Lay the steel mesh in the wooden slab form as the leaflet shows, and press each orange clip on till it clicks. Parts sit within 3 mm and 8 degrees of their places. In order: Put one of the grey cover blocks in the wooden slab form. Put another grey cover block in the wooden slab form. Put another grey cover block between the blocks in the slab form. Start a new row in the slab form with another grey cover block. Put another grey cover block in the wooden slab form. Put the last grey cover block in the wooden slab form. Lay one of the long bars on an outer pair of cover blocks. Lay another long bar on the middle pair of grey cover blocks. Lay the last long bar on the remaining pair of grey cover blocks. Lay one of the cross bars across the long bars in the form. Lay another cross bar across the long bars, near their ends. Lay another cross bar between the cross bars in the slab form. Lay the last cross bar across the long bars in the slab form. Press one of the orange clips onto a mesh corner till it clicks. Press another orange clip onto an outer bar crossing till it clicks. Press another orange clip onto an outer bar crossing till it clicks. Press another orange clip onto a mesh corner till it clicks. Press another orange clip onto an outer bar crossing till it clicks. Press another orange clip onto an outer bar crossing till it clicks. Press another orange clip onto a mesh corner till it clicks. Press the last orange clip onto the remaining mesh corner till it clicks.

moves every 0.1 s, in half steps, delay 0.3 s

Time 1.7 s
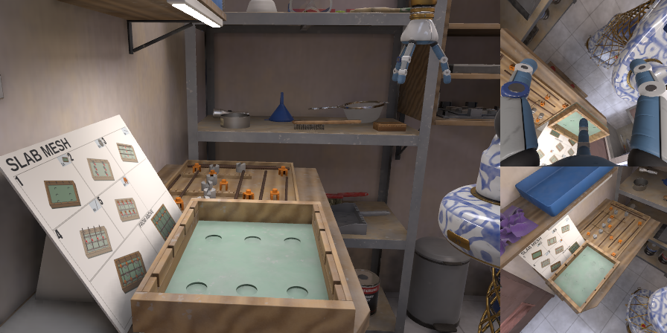C515 R612509524500600500528501404142t500418647i571541647m429541647e673449470

hold
R494500499
R471498492504502500500
R433500478510506501500
R388506459514508501500e432480481
R349518433518510503500e404476474
R319540404518512506500e384480468
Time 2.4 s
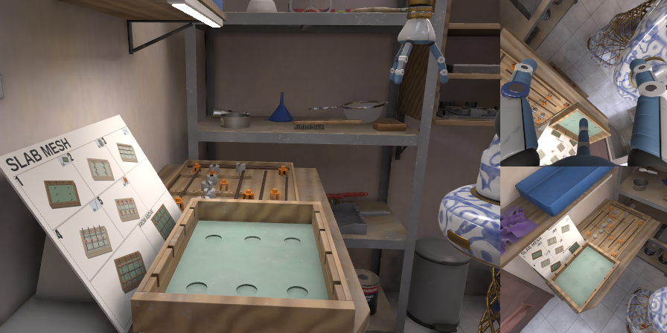C515 R606509522500600504526504403142t500418647i571541647m429541647e670448469

R308570371511512507500e373490465
R317602343504512510500
R336632317496512509500e364514459
R370650303490516506500e370524460
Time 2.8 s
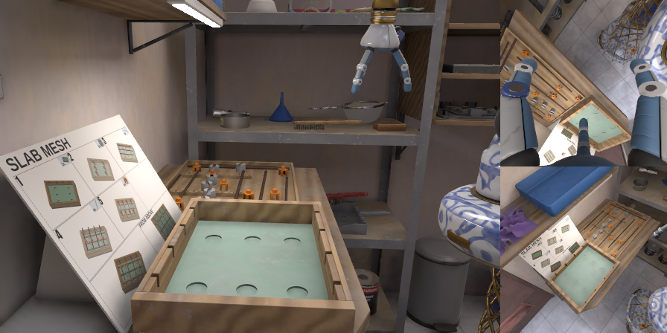C515 R571517504499599515518515403142t500418647i571541647m429541647e646444463

R411652306483518503500e385532465
R449640320479518501500e405536467
R477616348481516500500e426534475
R494586387483512499500
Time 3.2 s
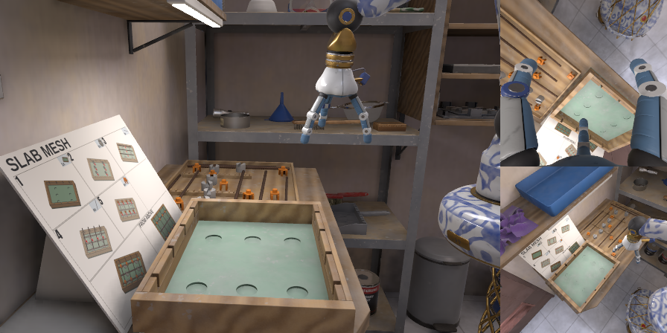C515 R544546465498599511507511401142t500418647i571541647m429541647e618449454

R501550433488508500500
R502520473
hold
hold
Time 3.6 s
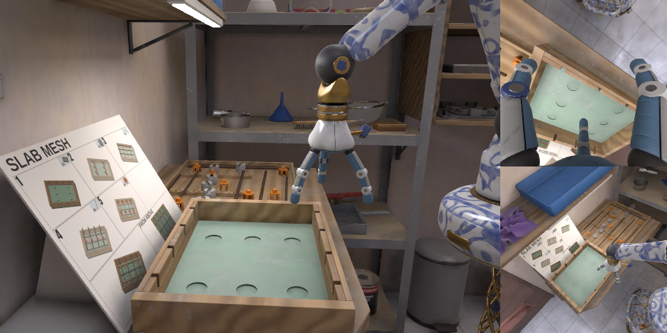C515 R541565440501600501497501400142t500418647i571541647m429541647e606455449

hold
B502499497
B508497489
B517493477
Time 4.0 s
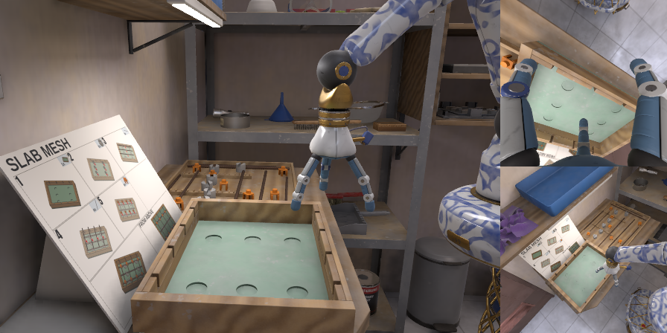C515 R541565440500600501497501400142t500418647i571541647m429541647e606455449

B526489465
B533486455
B538484449
B540483446
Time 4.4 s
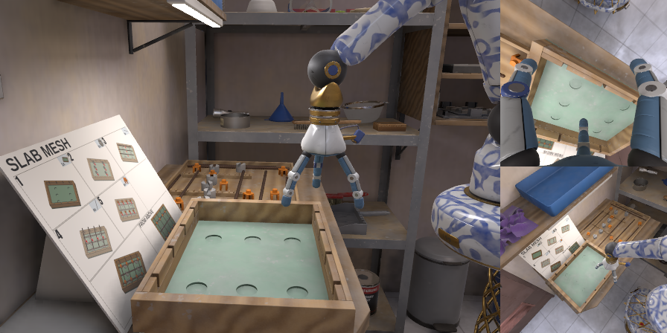C515 R533565448500600501491500400142t500418647i571541647m429541647e599455453

B540483445
B538484447
B534486454
B528488462
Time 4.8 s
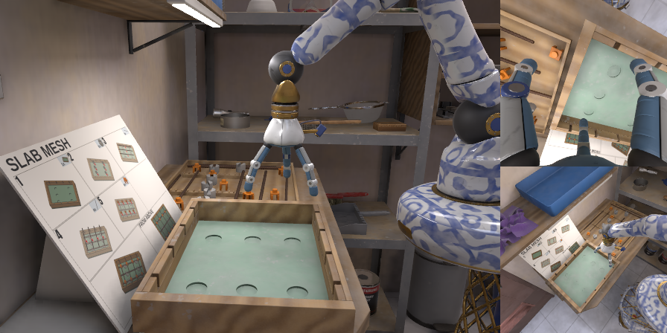C515 R515565471500600500476500403142t500418647i571541647m429541647e581455466

B520492473
B511496486
hold
hold
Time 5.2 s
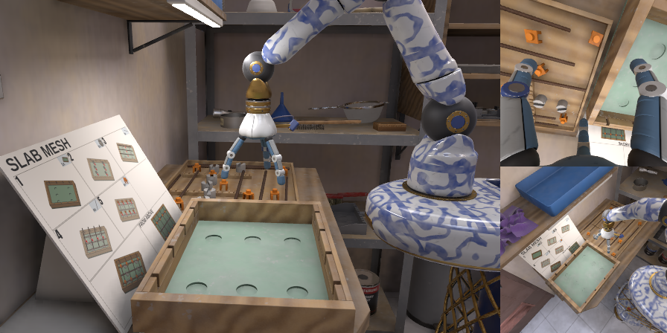C515 R504565489500600500465500406142t500418647i571541647m429541647e569455476

hold
hold
hold
R488504503t500501500i499500500m501500500
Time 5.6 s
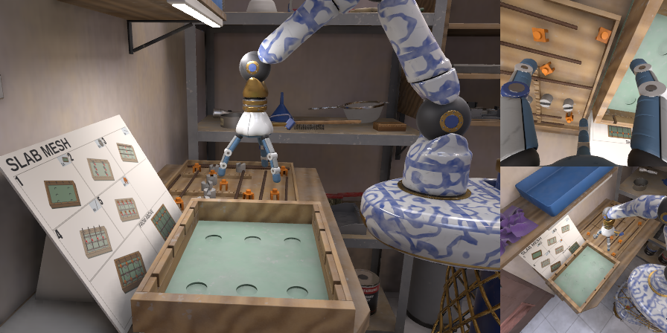C515 R504565490500600500465500406142t500418647i571541647m429541647e568455477

R468510505t500507500i494497500m506497500
R441522510t500512500i490494500m510494500
R420530514t500511500i490494500m510494500
R404538519t500509500i491494500m509494500
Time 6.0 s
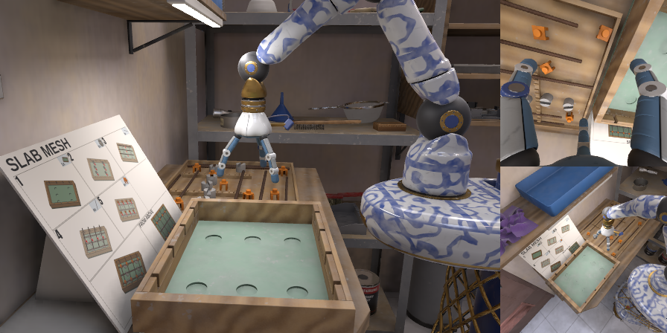C515 R501566490500600500465500406142t500420647i569540647m431540647e566457477

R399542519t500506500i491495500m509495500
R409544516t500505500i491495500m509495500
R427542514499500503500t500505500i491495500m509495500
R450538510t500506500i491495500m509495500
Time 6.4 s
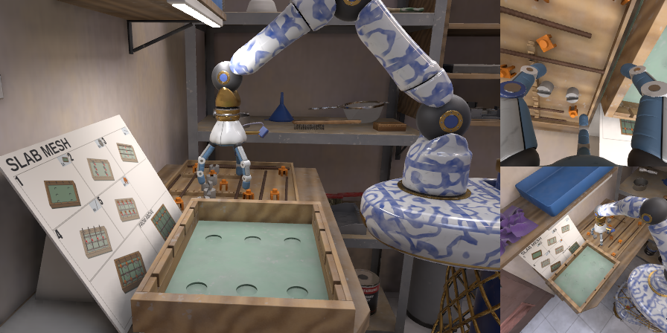C515 R482573494501600500465501406116t500433647i557533647m443533647e550469480

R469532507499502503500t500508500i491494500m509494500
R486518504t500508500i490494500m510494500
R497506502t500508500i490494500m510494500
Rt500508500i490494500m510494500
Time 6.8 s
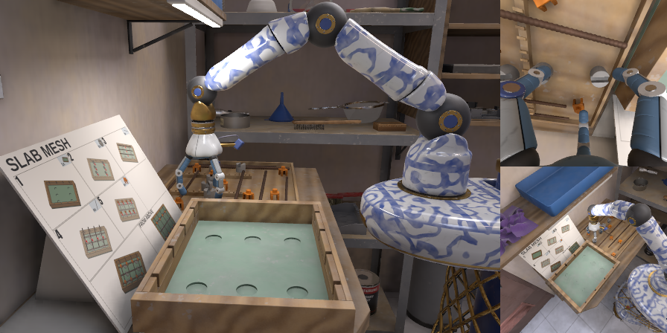C515 R471581495501600500465500406095t500440647i546527647m454527647e541481482

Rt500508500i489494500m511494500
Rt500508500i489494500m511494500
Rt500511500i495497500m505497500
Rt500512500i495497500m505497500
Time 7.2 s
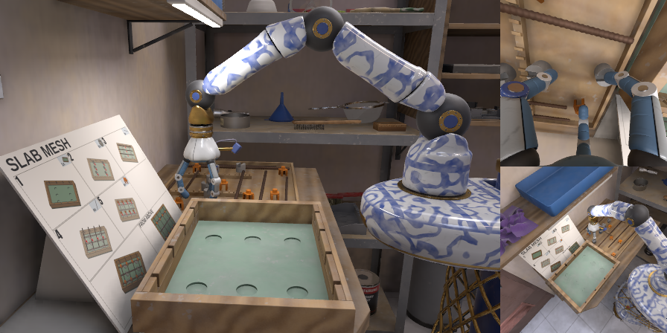C515 R470582496500600500464500407070t500450647i535520647m465520647e541481482

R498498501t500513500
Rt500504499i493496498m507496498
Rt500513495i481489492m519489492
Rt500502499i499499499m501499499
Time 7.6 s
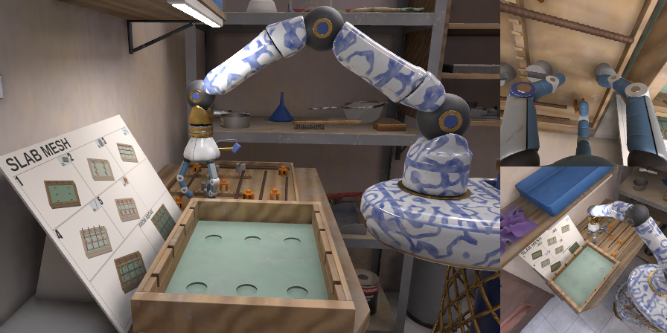C515 R470582496500600500464500407050t500464647i528516647m472516647e541481482

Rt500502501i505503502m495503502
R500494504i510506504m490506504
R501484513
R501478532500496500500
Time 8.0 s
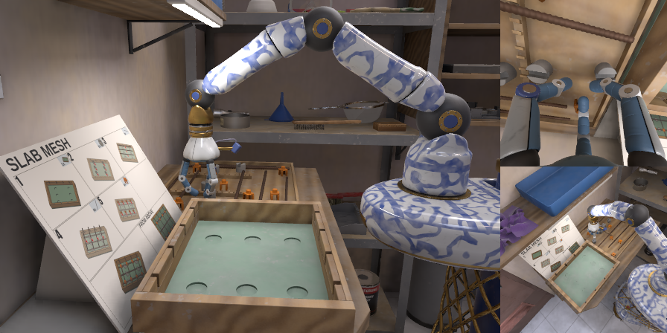C515 R470582496500600500464500407036t500470645i521512645m479512645e541481482

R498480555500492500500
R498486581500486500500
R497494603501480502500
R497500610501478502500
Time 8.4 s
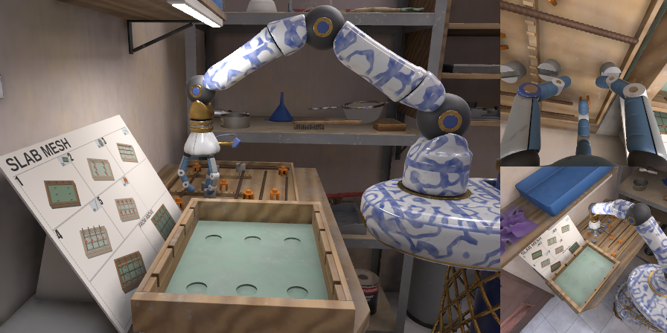C515 R470579502500600500467500406044t500469647i526515647m474515647e541481486

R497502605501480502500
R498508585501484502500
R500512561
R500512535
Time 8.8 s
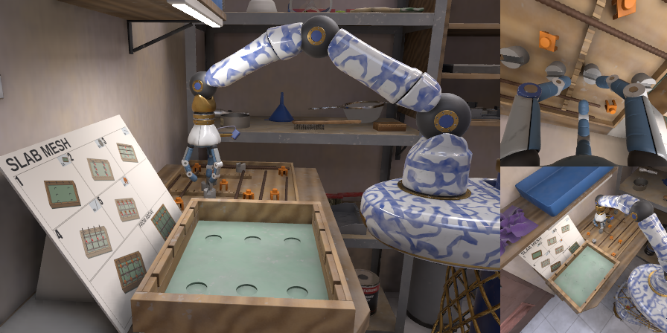C515 R469578524500600500481500402044t500469647i526515647m474515647e541487497

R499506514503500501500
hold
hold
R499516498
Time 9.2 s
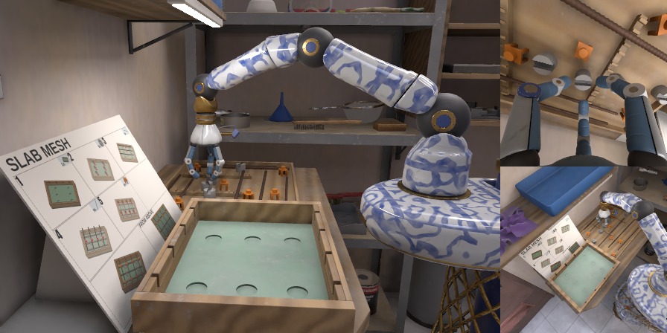C515 R469580532500600501485501401044t500469647i526515647m474515647e540491502

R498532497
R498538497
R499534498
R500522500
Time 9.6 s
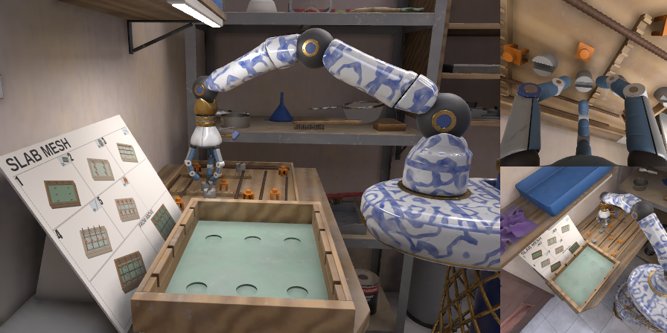C515 R469583532500600502485501401044t500469647i526515647m474515647e540492502

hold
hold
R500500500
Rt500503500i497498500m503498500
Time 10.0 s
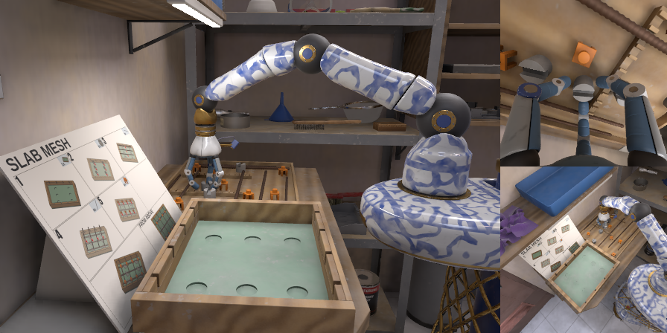C515 R469588532499600502485501401044t500469647i526515647m474515647e539494502

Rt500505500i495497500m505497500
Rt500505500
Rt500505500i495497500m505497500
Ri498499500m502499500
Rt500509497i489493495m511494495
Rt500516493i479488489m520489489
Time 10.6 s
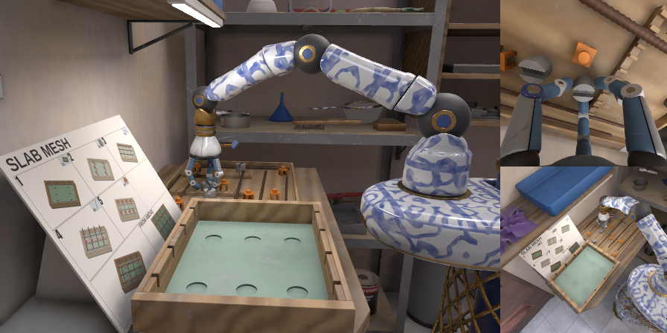C515 R469588532499600502485501401035t500474647i522513647m478513647e539494502

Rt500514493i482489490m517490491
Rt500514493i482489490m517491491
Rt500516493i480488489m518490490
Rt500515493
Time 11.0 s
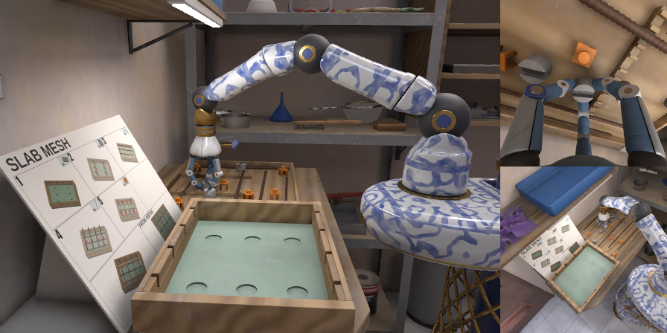C515 R469588532499600502485501401028t500477646i519511646m482510645e539494502

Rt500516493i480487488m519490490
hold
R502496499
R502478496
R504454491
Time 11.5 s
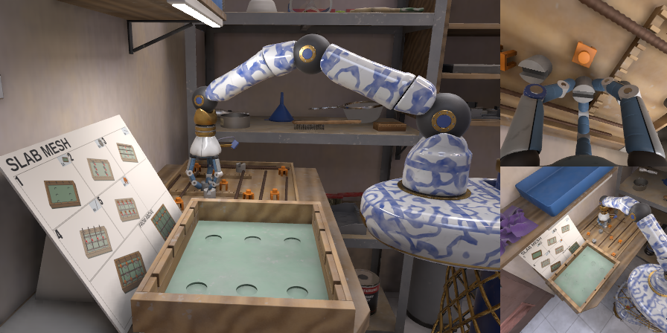C515 R469588532499600502485501401027t500477646i519512646m482510645e539494502

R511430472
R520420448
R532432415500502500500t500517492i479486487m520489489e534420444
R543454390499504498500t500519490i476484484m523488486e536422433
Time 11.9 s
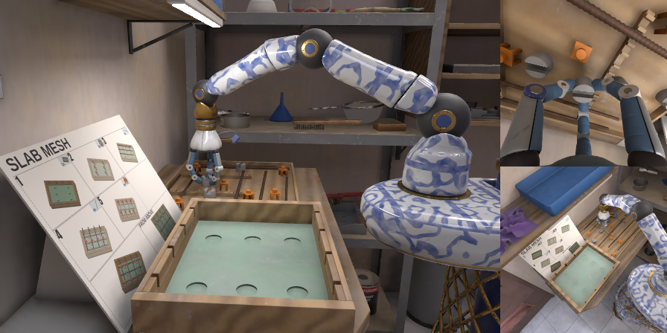C515 R470580529499600502485501401027t500477646i519511646m482510645e541488500

R548478375501508497500t500522489i474483482m525486484
R550492371501508497500t500523488i472482481m527486483
R549500369498508497500t500523488i471481480m528485482
R551500368498510497500
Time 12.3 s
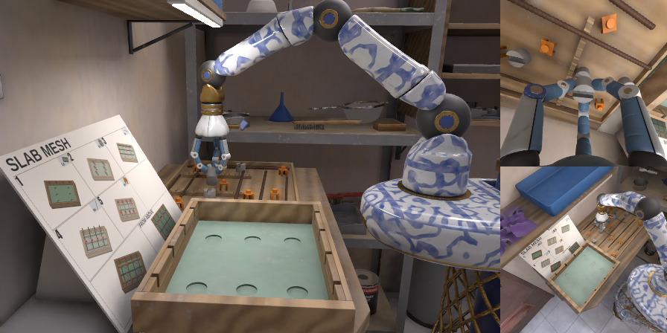C515 R478570509499600502482502402027t500478646i519511646m482510645e549472487

R551500368498510497500m527485482
R551498368499510498500
R551498368499510498500i472481480
R552500370501508497500
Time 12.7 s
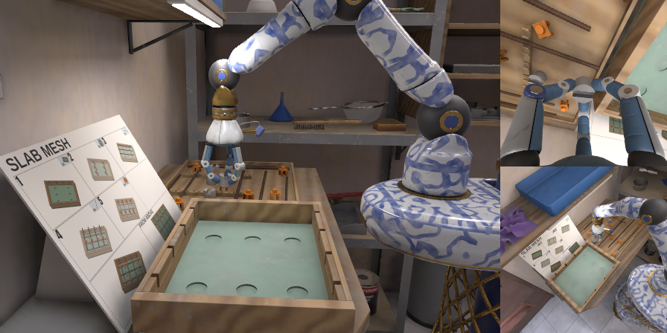C515 R488570482499600502475501403027t500478646i519511646m483510645e556463475

R550500371501508497500
R550500371498508497500
R551500368498510497500
R549500369499510498500
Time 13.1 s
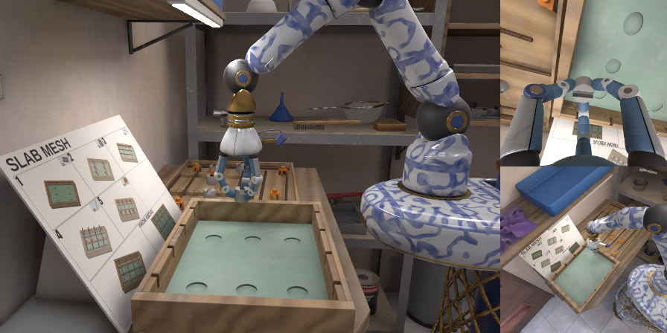C515 R498570455500600502469502405027t500478646i519511646m483510645e563459464

R550498371499508498500
R551500373499508498500
R549506374499508498500e513510441
R548516375499508498500
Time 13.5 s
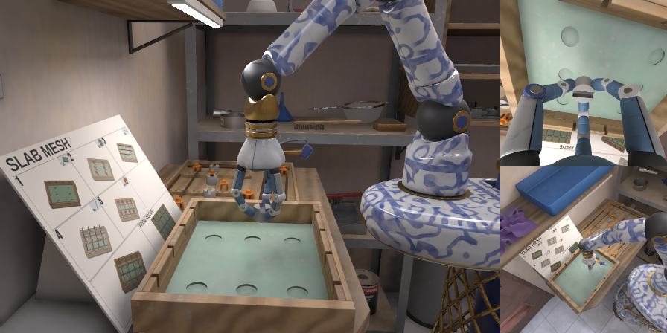C515 R509570427501600501463502407027t500478646i519511646m483510645e567458454

R542538392
R531558420
R519562451
R508552479498500501500
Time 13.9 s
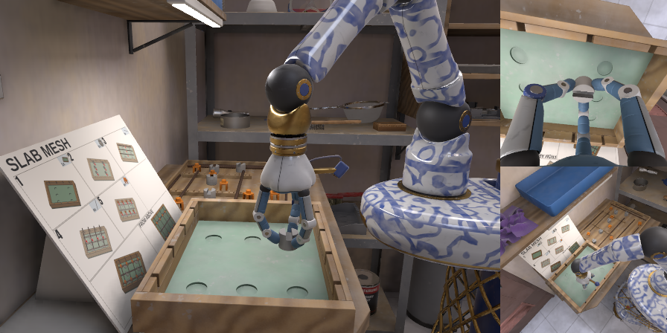C515 R519576400502600501458502409027t500478646i519511646m483510645e568462441

R501530494
R500510500
Rt500521489i474482482m524487485
Rt500516493i480485488m518491491
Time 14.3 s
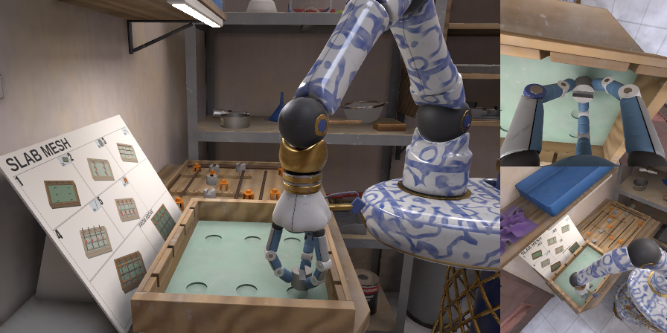C515 R521584396502600501458502409027t500478646i519511646m483510645e565467435

R498500501
R496504500500502500500t500517492m518490490
R491510501500504500500
R492512502
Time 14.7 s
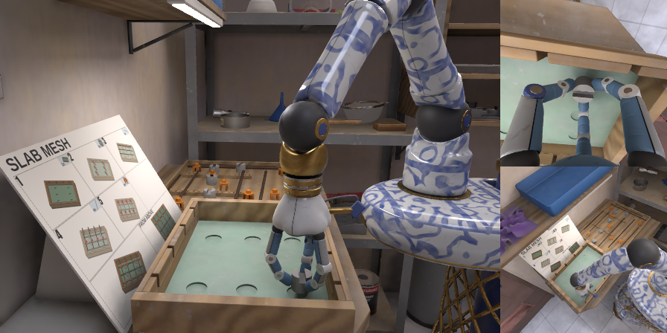C515 R521585396502600501458501409027t500477646i519511646m483510645e565467435

R497512502
hold
R500502500
Rt500516493i480486488m517491491
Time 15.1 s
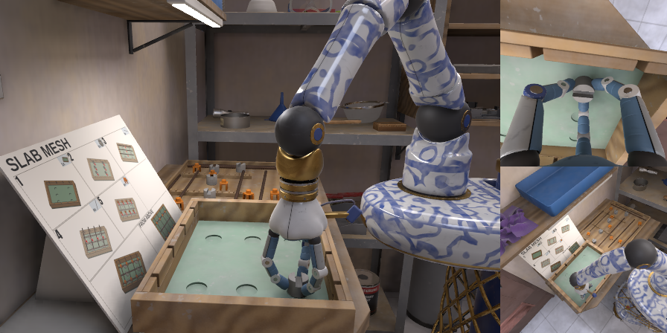C515 R520587396502600501456501410027t500477646i519511646m483510645e563469434

hold
R500502500t500512495i485489492m513493494
Rt500504498i495496497m505497498
Rt500499500i501500500m499500500
R500504500t500499500i501501500m499501500
Rt500499500i501501500m498501500
Rt500498500i501501500m498501500
R500496500t500495500i504503500m495503500
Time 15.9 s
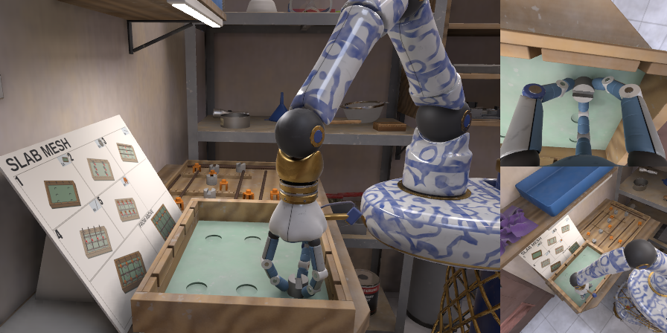C515 R520587396502600501456501410031t500475646i521512646m481511646e563469434

R500476500t500494500i505503500m494503500
R499454506t500497500m495503500
R493432523m497502501
R485424544502502499500m498501501
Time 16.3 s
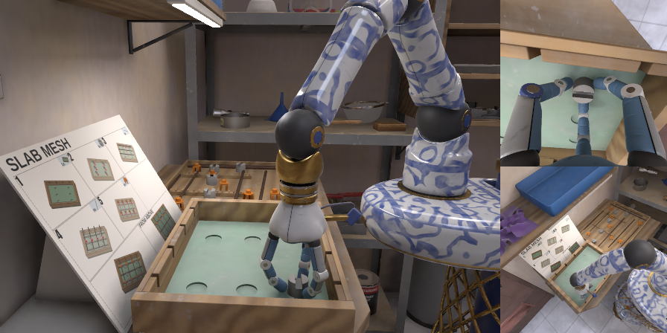C515 R520586396502600501456501410039t500471646i524514646m477513646e564468435

R475444578502508499500
R466472610500514500500
R459490628500518500500
R457498632503522501500
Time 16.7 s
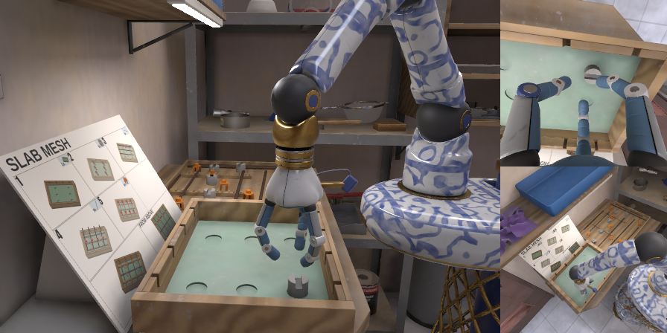C515 R517573405501600501454501411044t500470646i527515646m474515646e568461443

R457500632503524501500
R458500631503526501500
R458500634501526502500
R458500631501526502500
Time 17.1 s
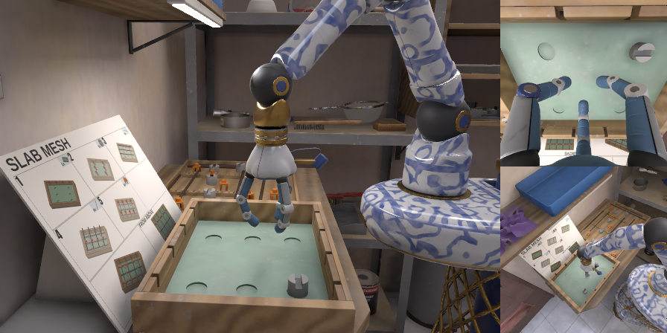C515 R508572432501600501441501419044t500470646i527515646m474515647e567458454

R458500631501526502500e478508537
R459500633503526501500e475512536
R459500633503524501500e471518541
R457498632501524502500e469522545
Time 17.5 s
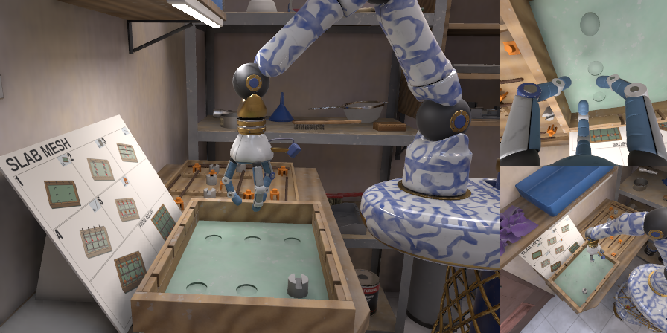C515 R499572459501600501427501431044t500470646i527515646m474515647e563459463

R457500632501526502500
R458500634501526502500
R458500631501526502500
R459500633501526502500
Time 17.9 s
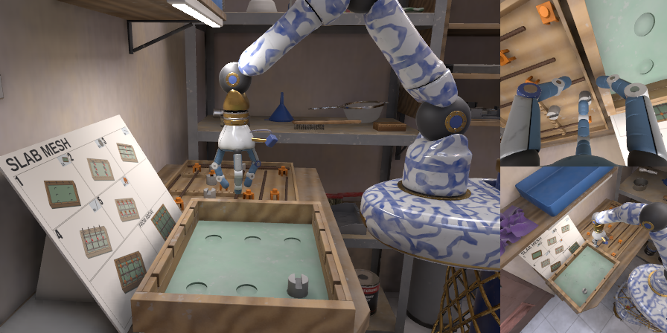C515 R490572490501600501415502448044t500470646i527515646m474515647e556463472

R458500634501526502500
R459500633499524503500
R459500633502522503500
R460504630502520503500
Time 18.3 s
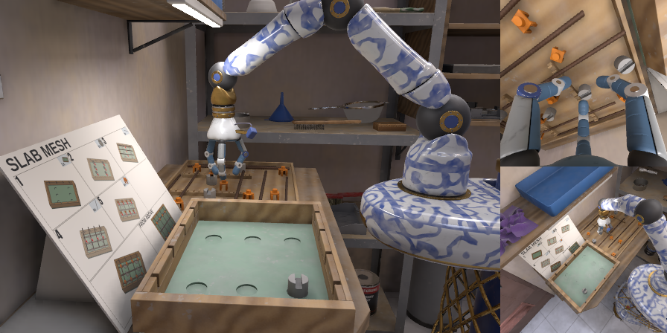C515 R482571515501600501407502462044t500470646i527515646m474515647e548472484

R462514617501514502500
R467528603501508502500
R478540567
R489544532
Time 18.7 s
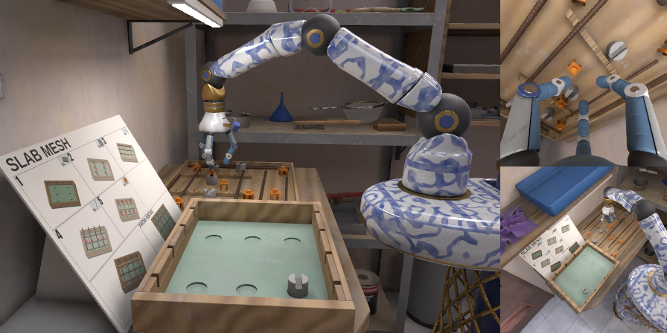C515 R474572541501600501403501476044t500470646i527515646m474515647e540489500

R495528508
R498510501
R498500501
hold
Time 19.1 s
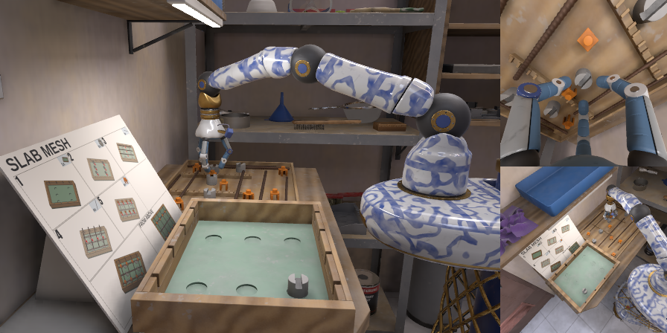C515 R471580551501600502403501477044t500470646i527515646m474515647e538501507

hold
R502514499499502503500
R502530496
R502538499
R500536500
